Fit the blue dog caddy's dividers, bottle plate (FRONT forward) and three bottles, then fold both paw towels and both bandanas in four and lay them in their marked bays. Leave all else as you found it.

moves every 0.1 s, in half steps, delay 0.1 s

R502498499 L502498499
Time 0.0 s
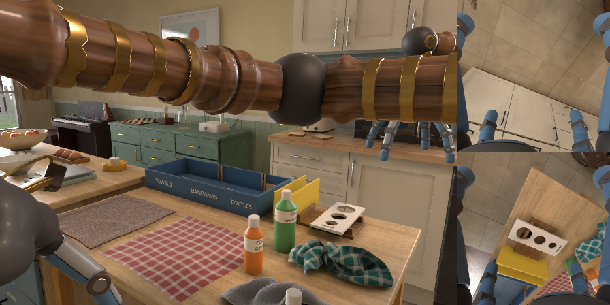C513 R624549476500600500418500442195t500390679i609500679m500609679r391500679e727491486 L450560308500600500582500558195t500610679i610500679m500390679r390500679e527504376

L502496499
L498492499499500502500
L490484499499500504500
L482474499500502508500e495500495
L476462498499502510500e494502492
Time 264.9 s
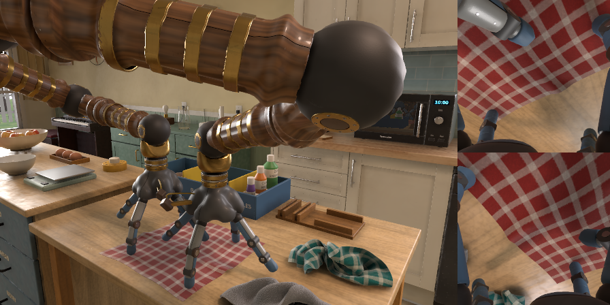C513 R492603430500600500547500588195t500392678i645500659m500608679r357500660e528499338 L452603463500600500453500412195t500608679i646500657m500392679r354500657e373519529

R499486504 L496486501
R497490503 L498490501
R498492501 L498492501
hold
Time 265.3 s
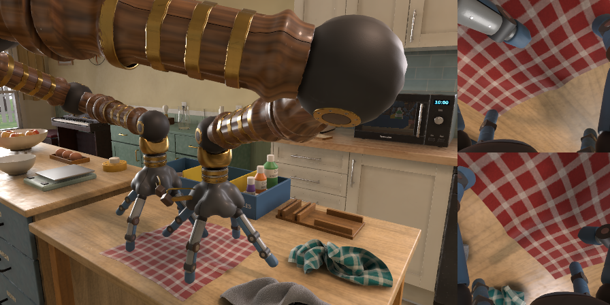C513 R492600431500600500547500588195t500392678i645500659m500608679r357500660e529498338 L452601463500600500453500412195t500608679i646500657m500392679r354500657e373517529

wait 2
Rt500506500m500494500r497500497 Lt500495500m500506500
Rt500511500m500488500 Lt500489500m500512500
Rt500511500m500488500 Lt500489500m500513500
Rt500509500m500488500 Lt500491500m500512500
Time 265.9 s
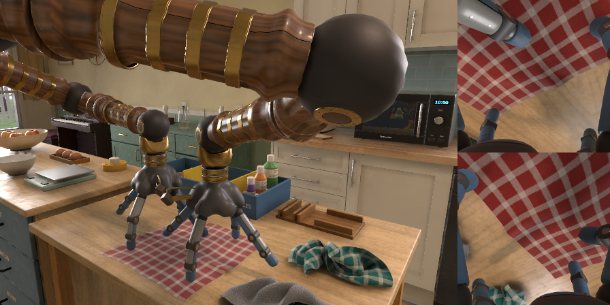C513 R492600431500600500547500588179t500400679i645500659m500599679r358500661e529498338 L452600463500600500453500412180t500600679i646500657m500401679r354500657e373517529

Rt500506500m500488500 Lt500494500m500512500
Rt500505500m500488500 Lt500495500m500512500
Rt500505500m500488500 Lt500495500m500512500
Rt500507500m500488500 Lt500493500m500512500
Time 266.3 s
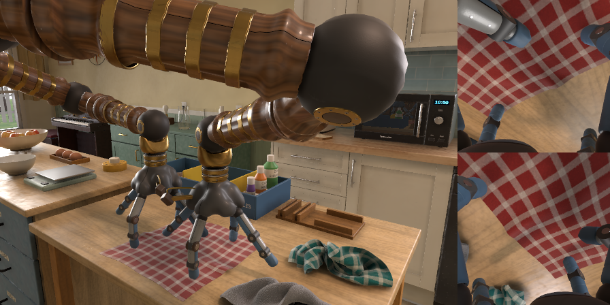C513 R492600431500600500547500588156t500409679i645500659m500585679r358500661e529498338 L452600463500600500453500412156t500591679i646500657m500415679r354500657e373517529

Rt500508500m500488500 Lt500492500m500512500
Rt500509500m500488500 Lt500491500m500512500
Rt500509500m500488500 Lt500491500m500512500
Rt500508500m500488500 Lt500492500m500512500
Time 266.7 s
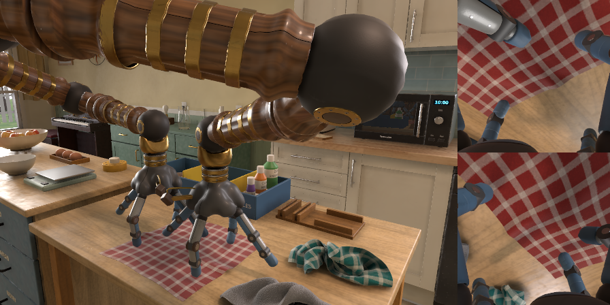C513 R492600431500600500547500588132t500419679i645500659m500571679r358500661e529498338 L452600463500600500453500412132t500581679i646500657m500429679r354500657e373517529

Rt500508500m500488500 Lt500492500m500512500
Rt500508500m500488500 Lt500492500m500512500
Rt500511500m500488500 Lt500490500m500512500
Rt500512500m500488500 Lt500489500m500512500
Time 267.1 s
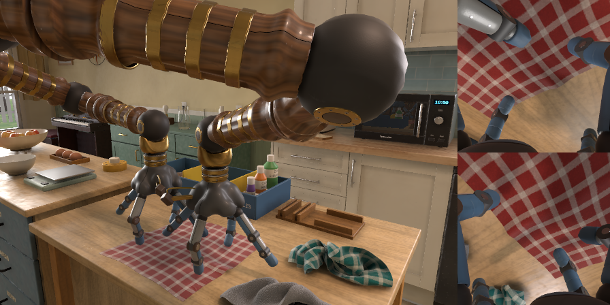C513 R492600431500600500547500588108t500429679i645500659m500557679r358500661e529498338 L452600463500600500453500412108t500571679i646500657m500443679r354500657e373517529

Rt500512500m500495500 Lt500488500m500505500
Rt500512500m500495500 Lt500488500m500504500
Rt500512500 Lt500487500m500502500
Rt500504500m500499500 Lt500495500m500501500
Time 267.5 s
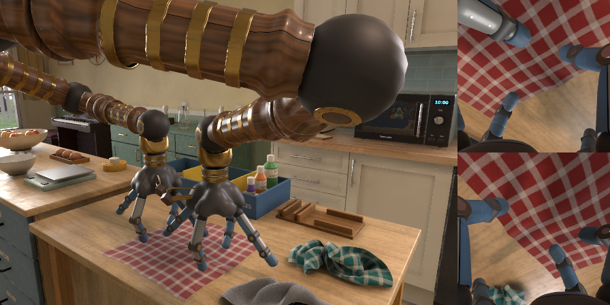C513 R492600431500600500547500588084t500445679i645500659m500548679r358500661e529498338 L452600463500600500453500412085t500556679i646500657m500452679r354500657e373517529

Rt500506499i499500500m500489497r498500498 Lt500493498i497500503m500512497r502500502
Rt500502500i501500499m499500500r496500496 Lt500497500i500500501m500501500r501500500
Rt500503499m500497499r496500496 Lt500494499i499500501m500505499r501500501
Rt500510498i501500499m500490497r498500498 Lt500488497i496500503m500513496r504500503
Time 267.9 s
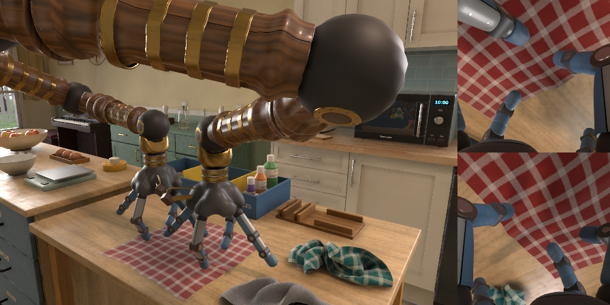C513 R492600431500600500547500588071t500451678i642500661m500542678r359500662e529498338 L452600463500600500453500412071t500549678i645500658m500458677r355500658e373517529

Rt500502501i504500496m500503501r495500496 Lt500499500i501500499m500496501r496500496
Rt500500501 Li505500496r497500497
Rr495500496 Li505500496
R498500499r496500496 L496500499i503500497
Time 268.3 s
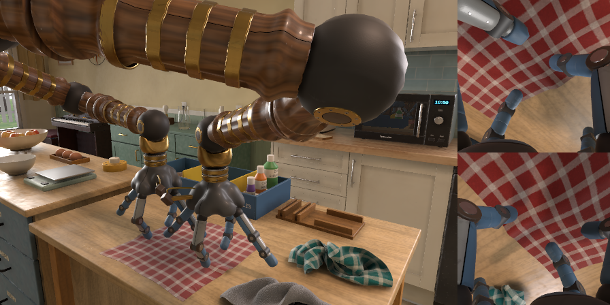C513 R492600431500600500547500588069t500455679i642500661m500543678r358500661e529498338 L452600463500600500453500412067t500545678i643500661m500458678r355500658e373517529

Rr498500498 Li501500499
hold
hold
L498500499
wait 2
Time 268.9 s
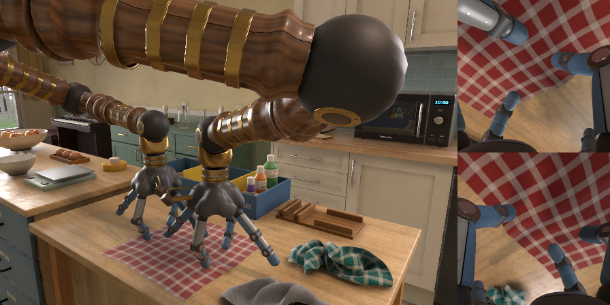C513 R492601431500600500547500588073t500453679i642500661m500546679r354500658e529498338 L452601463500600500453500412074t500547679i646500658m500453679r354500658e373517529

R496500499
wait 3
L498500499
R498500501
hold
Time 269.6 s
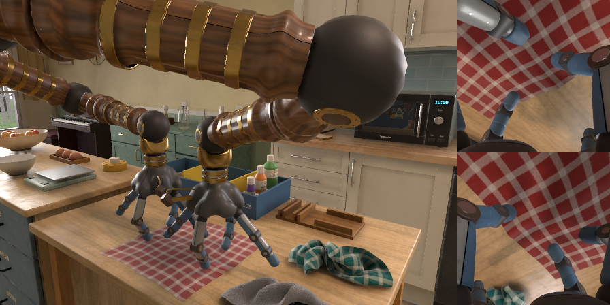C513 R492601431500600500547500588073t500453679i642500661m500546679r354500658e529498338 L452601463500600500453500412074t500547679i646500658m500453679r354500658e373517529

hold
hold
L496500499
hold
R498500499
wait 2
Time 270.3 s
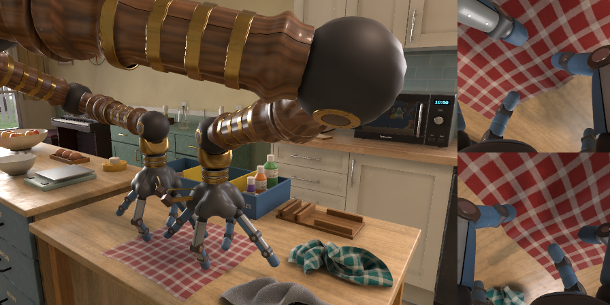C513 R492601431500600500547500588073t500453679i642500661m500546679r354500658e529498339 L452601463500600500453500412074t500547679i646500658m500453679r354500658e373517529

L498500499
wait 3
R496500499
L498500501
hold
hold
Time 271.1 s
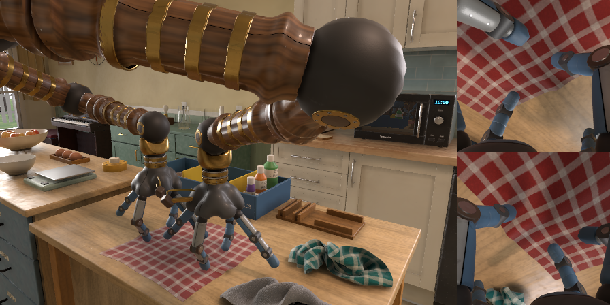C513 R492602431500600500547500588073t500453679i642500661m500546679r354500658e529498338 L452602463500600500453500412074t500547679i646500658m500453679r354500658e373517529

hold
R498500499 L496500499
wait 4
L498500499
hold
hold
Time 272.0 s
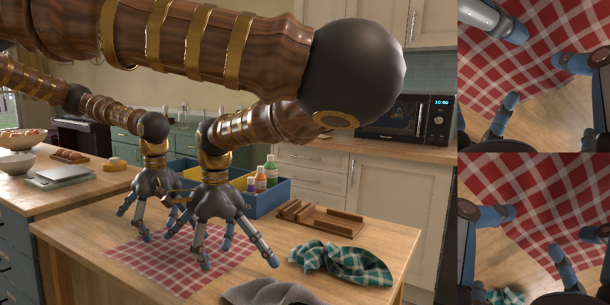C513 R492602431500600500547500588073t500453679i642500661m500546679r354500658e529498338 L452602463500600500453500412074t500547679i646500658m500453679r354500658e373518529

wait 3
R498500499
R498502499 L496502499
R498504499 L498504499
R496506499 L498506499
R496506499 L496506499
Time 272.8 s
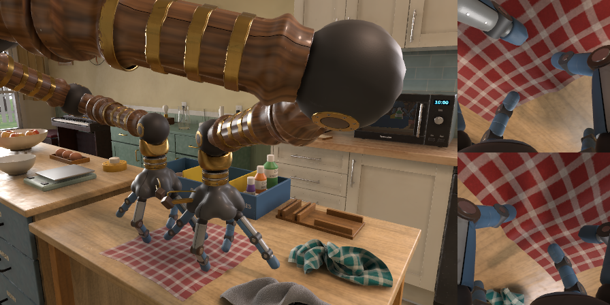C513 R492603431500600500547500588073t500453679i642500661m500546679r354500658e529499338 L452603463500600500453500412074t500547679i646500658m500453679r354500658e373518529

R496506499 L496506499
R498504499 L498504499
L498502499
hold
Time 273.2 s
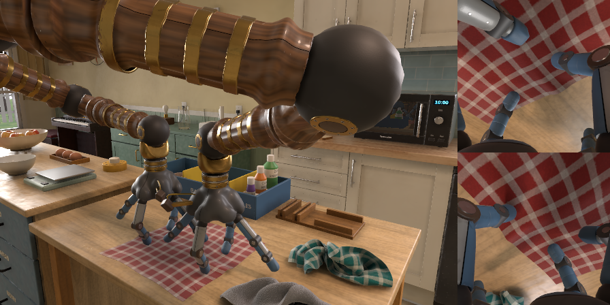C513 R492604431500600500547500588073t500453679i642500661m500546679r354500658e528500339 L452604463500600500453500412074t500547678i646500658m500453679r354500658e372519529

hold
Rt500505500i504500496m500494500 Lt500495500m500505500
Rt500511500m500489500 Lt500490500m500511500
Rt500511500m500488500 Lt500489500m500512500
Rt500511500m500488500 L496502499t500489500m500512500
Rt500511500m500488500 Lt500489500m500512500
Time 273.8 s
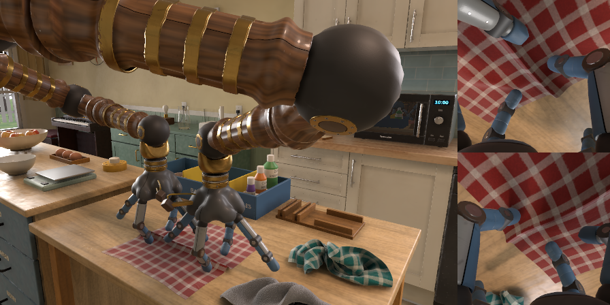C513 R492604431500600500547500588053t500464679i642500661m500536679r354500658e528500339 L452604463500600500453500412054t500537678i646500658m500463679r354500658e372519529

Rt500511500m500488500 Lt500489500m500512500
R496502499t500508500 Lt500489501m500512500
Rt500509496i503500498m500485493r503500503 Lt500492496i497500502m500514493r503500502
Rt500519490i499500501m500472483r507500506 Lt500482490i493500505m500528484r508500506
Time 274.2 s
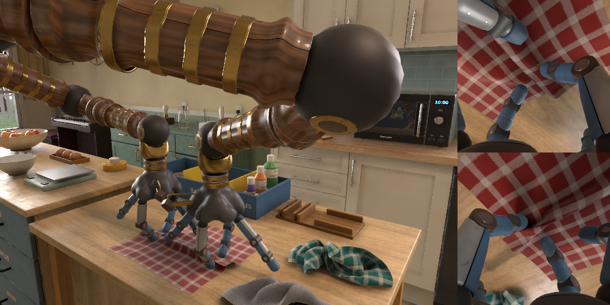C513 R492604431500600501547500588028t500476678i642500662m500524679r354500658e528500339 L452604463500600500453500412027t500523679i646500658m500476679r354500658e372519529

Rt500524485i495500504m500465476r507500506 Lt500477486i492500506m500533478
Rt500518489i491500507m500475483r508500506 Li492500506m500525484r508500506
Rt500511493i491500507m500483489r508500506 Lt500488493i492500506m500517489r508500506
Ri492500506m500485490r508500506 Lt500490494i492500505m500514491r508500505
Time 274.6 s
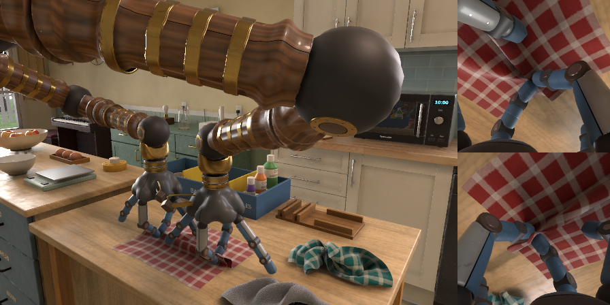C513 R492604431500600500547500588000t500488672i636500666m500507669r363500665e528500339 L452604463500600500453500412000t500511672i637500664m500493670r363500664e372519529

Rt500510494i493500505m500486491r508500505 Lt500492496i492500505m500511494r508500505
Rt500509495i496500502m500489494r508500505 Lt500494497i492500505m500506497r508500505
Rt500507497i498500501m500494498r508500505 Lt500497499i492500505m500502500r507500504
Rt500504500i499500500m500499502r508500505 Lt500499500i492500504m500499502r507500504
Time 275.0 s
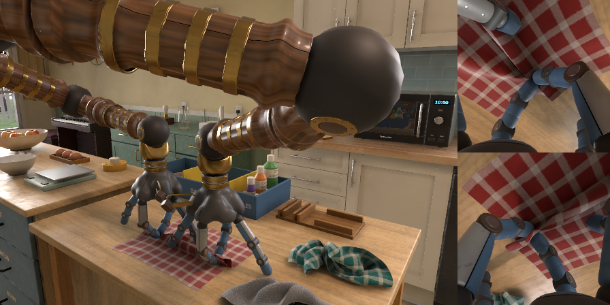C513 R492604431500600500547500588000t500487674i628500671m500505670r372500671e528500339 L452604463500600500453500412000t500512674i627500671m500494671r373500671e372519529

Rt500502500i495500503m500502503 Lt500501502i492500504m500496504r507500504
Rt500500501i494500503m500504504r503500502 Lt500503502i494500503m500494504
Rt500499501m500504503r500500499 Lt500503502i500500501m500494504r501500501
Rt500498502i499500500m500505503r496500497 Lt500503502i506500497r495500498
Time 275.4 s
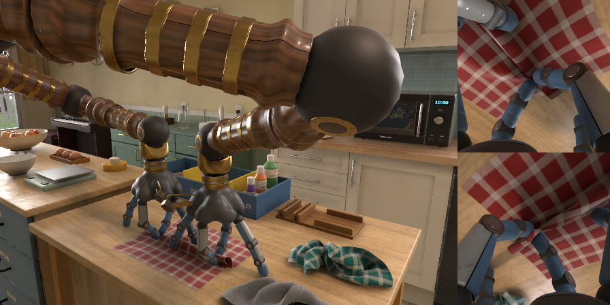C513 R492604431500600500547500588002t500487676i624500674m500508674r379500675e528500339 L452604463500600500453500412004t500513676i619500675m500489675r380500675e372519529

Rt500498502i503500498m500505503r494500496 Lt500508503i522500486m500491504r478500487
Rt500494502i522500484m500510504r478500485 Lt500509503i521500486r478500485
Rt500492502i522500484m500509503r478500484 Lt500509503i519500487r482500486
Rt500492502i518500487r484500488 Lt500508503i510500492r495500496
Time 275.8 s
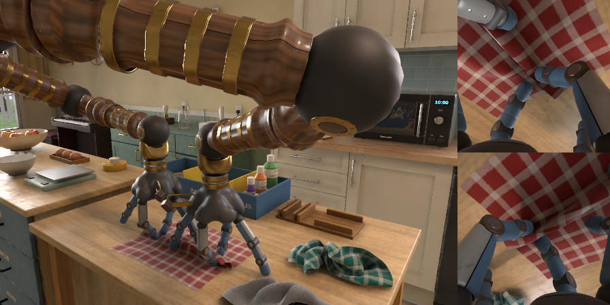C513 R492604431500600500547500588009t500485677i628500671m500514677r371500670e528500339 L452604463500600500453500412016t500517677i636500665m500482678r362500664e372519529

Rt500493502i507500495m500504501r493500494 Lm500498500r493500494
R498498499t500495502i502500498m500503501 L498498499t500506503
Rt500496502m500503501
Rm500502501 Li503500497
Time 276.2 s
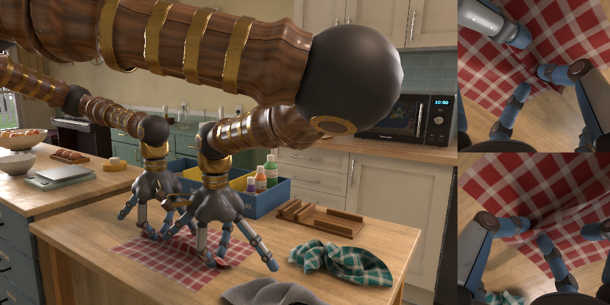C513 R492604431500600500547500588023t500478679i645500659m500520678r355500658e528500339 L452604463500600500453500412024t500523679i641500662m500480679r355500658e372519529

Ri505500496m500500501 L496502499i503500497
Ri505500496m500499500 Lt500502501i503500497
Rt500499502 Lt500496500i506500495m500503500
Lt500494500m500504501
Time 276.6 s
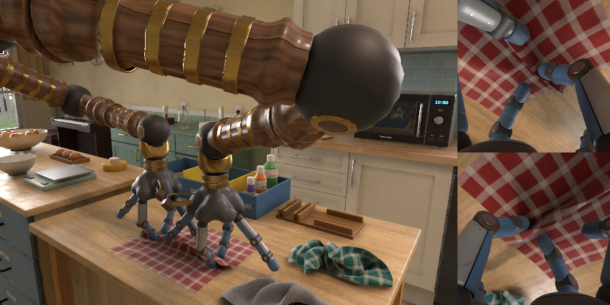C513 R492604431500600500547500588024t500477679i645500659m500521679r354500658e528500339 L452604463500600500453500412024t500523679i639500663m500479679r354500657e372519529

Rt500499501 Lm500504500
Rt500499501 Lt500494500m500505500
Rt500499500 Lt500495500m500506500
Lt500495500
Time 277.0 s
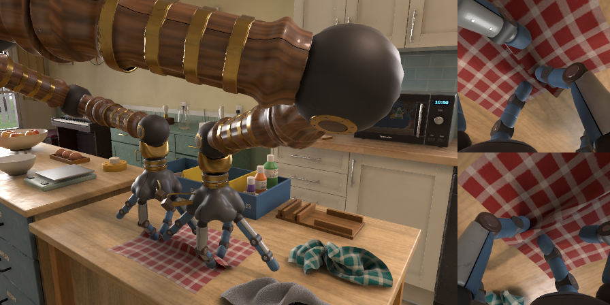C513 R492604430500600500547500588023t500479680i646500657m500521679r354500658e528500339 L452604463500600500453500412011t500515679i646500658m500484679r354500657e372519529

Lt500495500m500506500
Lt500495500m500506499
Rt500500501 Lt500495500m500506499
Rt500500501 Lt500495500m500508501
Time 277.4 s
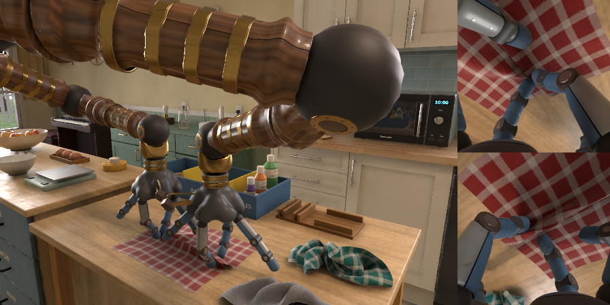C513 R492604430500600500547500588023t500478679i646500657m500521679r354500658e528500339 L452603463500600500453500412000t500509679i646500658m500489680r354500657e372519529

Rt500501500 Lt500498499m500509500
Rt500500499 Lt500485492i498500502m500520487r503500502
Lt500476484i494500505m500534474r506500505
Rt500499500 Lt500469478i490500508m500541465r508500507
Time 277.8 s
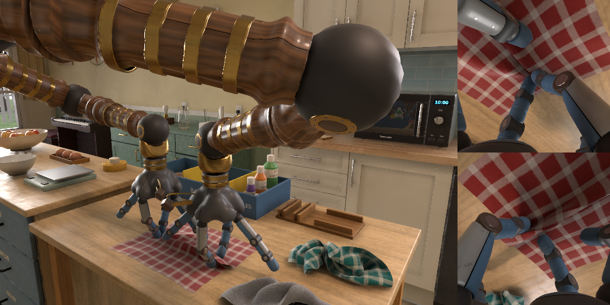C513 R492604430500600500547500588022t500480679i646500657m500521679r354500658e528500339 L452603464500600501453501412000t500507680i645500659m500494681r356500659e372519529

Li491500507m500542467r508500506
Lt500472480i492500506r508500506
Li492500506r508500506
Li492500505r508500505
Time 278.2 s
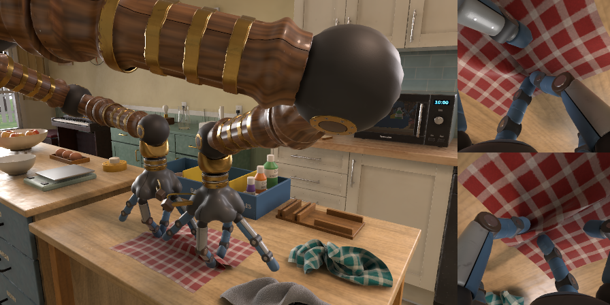C513 R492604431500600500547500588022t500479679i646500657m500521679r354500658e528500339 L452603463500600501453501412000t500505679i634500667m500493681r365500667e372519529

Li492500505r508500505
Lr507500504
Li493500504r507500504
Lr507500504
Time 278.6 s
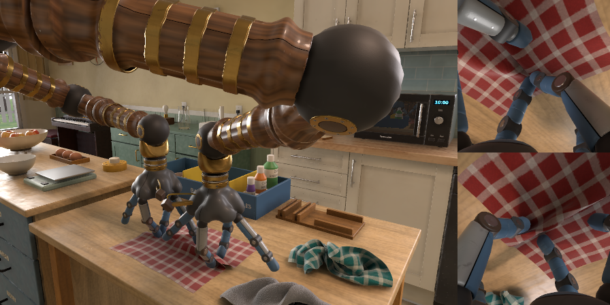C513 R492604431500600500547500588022t500479679i646500657m500521679r354500658e528500339 L452603463500600501453501412000t500505679i626500672m500493681r374500672e372519529

hold
Li497500501r504500502
hold
Rt500499501 Li498500501
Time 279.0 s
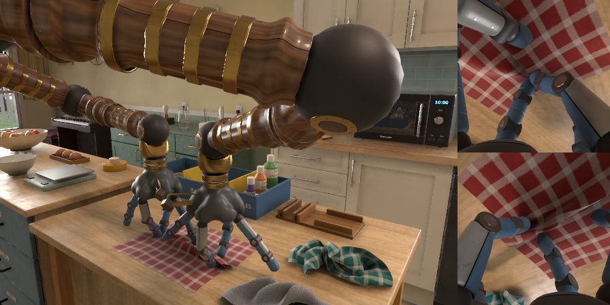C513 R492604430500600500547500588022t500479679i646500657m500521679r354500658e528500339 L452603463500600501453501412000t500505679i618500676m500493681r382500676e372519529

Li496500501r502500500
hold
Li497500501r502500501
Lr502500501
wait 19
Rt500498500
hold
hold
hold
Rt500499501
R498500499 L496506499
hold
Rt500499501 L494506498
hold
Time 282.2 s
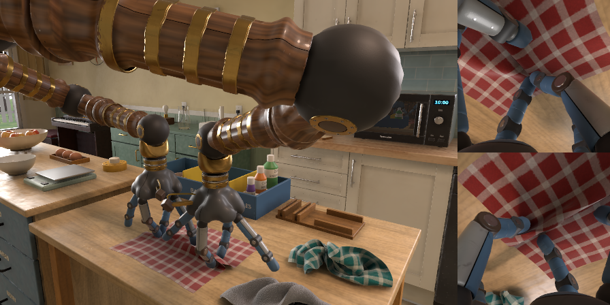C513 R492604431500600500547500588022t500479679i646500657m500520679r354500658e528500339 L452603463500600501453501412000t500505679i616500677m500493681r385500677e372519529

hold
hold
hold
hold
R498502499
hold
hold
hold
hold
hold
hold
hold
hold
hold
hold
hold
hold
hold
hold
Rt500498501
hold
hold
hold
hold
hold
hold
hold
hold
hold
hold
hold
hold
Rt500497502
hold
hold
hold
hold
hold
Rt500497501
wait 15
Rt500498501
hold
hold
hold
hold
hold
hold
hold
hold
hold
R498504499
R498506499
hold
hold
hold
Rt500497502
Rm500501500
hold
hold
hold
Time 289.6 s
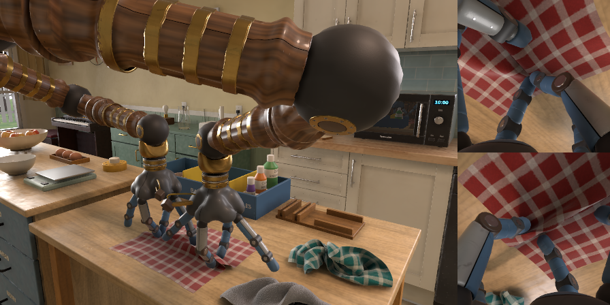C513 R492604430499600500547500588021t500480679i646500657m500521679r354500658e528500339 L452603463500600501453501412000t500505679i616500677m500493681r385500677e372519529

hold
Rt500496502
hold
hold
hold
hold
hold
hold
hold
Rt500495502
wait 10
Rt500496502
hold
hold
Rm500500501
Rt500496503
hold
hold
hold
Rt500496502
hold
hold
Rm500500499
Rt500496501
hold
hold
hold
hold
hold
hold
hold
Rm500500501
hold
Rt500496503
hold
Rm500501500
hold
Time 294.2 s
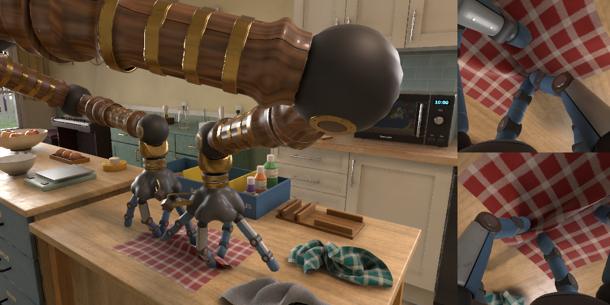C513 R492604430499600500547500588021t500480679i646500657m500521679r354500658e528500339 L452603463500600501453501412000t500505679i616500677m500493681r385500677e372519529

Rt500496502
hold
hold
hold
hold
hold
hold
hold
hold
hold
Rt500496501
hold
hold
Rt500496502
hold
R498504499
hold
hold
hold
Rt500497502
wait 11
Rt500497502
R498502499
hold
Rt500497502
R498502499
hold
hold
R498502499
Rt500496502
hold
R498500499
hold
Rt500497501
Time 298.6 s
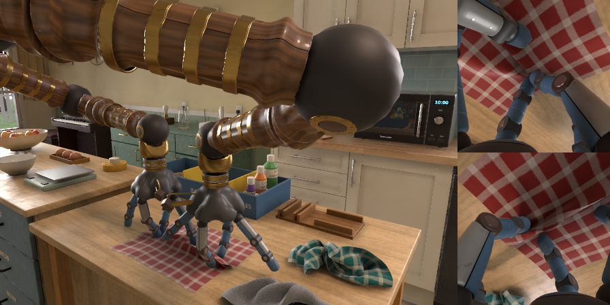C513 R492604430500600500547500588023t500478679i646500657m500521679r354500658e528500339 L452603463500600501453501412000t500505679i616500677m500493681r385500677e372519529

hold
hold
R498500499
hold
Rt500498500
Rt500499500
hold
hold
hold
Rt500500501
hold
Rt500501500
hold
hold
hold
hold
hold
hold
hold
hold
hold
hold
Rt500500499
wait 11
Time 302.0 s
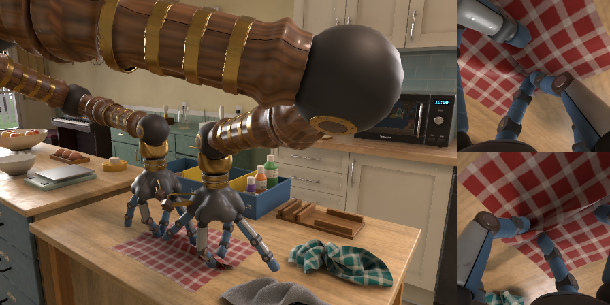C513 R492604430500600500547500588022t500479678i646500657m500521679r354500658e528500338 L452603463500600501453501412000t500505679i616500677m500493681r385500677e372519529

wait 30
R498496499 L496504499
L496500499
R498496499 L496496499m500542466
R496494501 L496494499
L496492501
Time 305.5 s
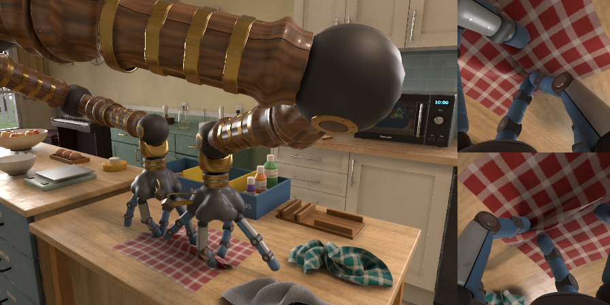C513 R492603431500600500547500588022t500479678i646500657m500521679r354500658e528500338 L452603463500600500453500412000t500505679i616500677m500493681r385500677e372519529

R496496499 L496492501
hold
R498498499 L498498499
hold
hold
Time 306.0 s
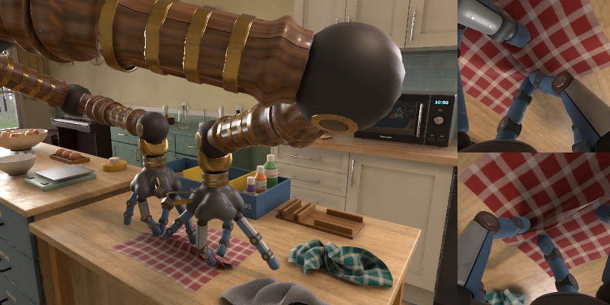C513 R492603430500600500547500588022t500479678i646500657m500521679r354500658e528499338 L452602463500600500453500412000t500505679i616500677m500493681r385500677e372518529

hold
hold
hold
R496498501 L496498501
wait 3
R498498499
